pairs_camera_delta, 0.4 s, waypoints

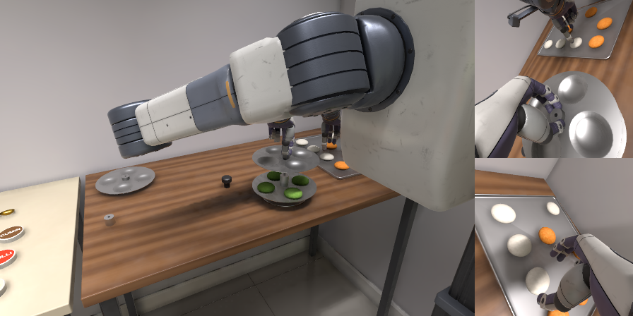R 345 -54 1091, 3 91 42, 58 -36 73, 66, tips 15 6 124, 24 87 125, 6 88 125, -10 40 66, -22 39 59. L 142 -14 841, 3 91 42, -26 41 -87, 16, tips 16 -32 124, 24 -62 125, 7 -64 124, -10 -43 56, -22 -42 51. Base. Camera 484, -3 -91 -42

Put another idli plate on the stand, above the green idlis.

R: position x=+0 y=+0 z=+0 grip=+1 thumb thumb_x=+0 thumb_y=+0 thumb_z=+0 index index_x=+0 index_y=+1 index_z=+0 middle middle_x=+0 middle_y=+0 middle_z=+0 ring ring_x=+0 ring_y=+0 ring_z=+0 little little_x=+0 little_y=+0 little_z=-1 | L: position x=+0 y=+7 z=+3 rotation rx=+0.1 ry=+0.0 rz=+0.0 grip=-15 thumb thumb_x=+3 thumb_y=-27 thumb_z=-11 index index_x=-2 index_y=+13 index_z=-4 middle middle_x=-1 middle_y=+14 middle_z=-6 ring ring_x=+0 ring_y=+1 ring_z=+1 little little_x=+1 little_y=+1 little_z=+1 | base forward=+0 left=+0 turn_left=+0.0
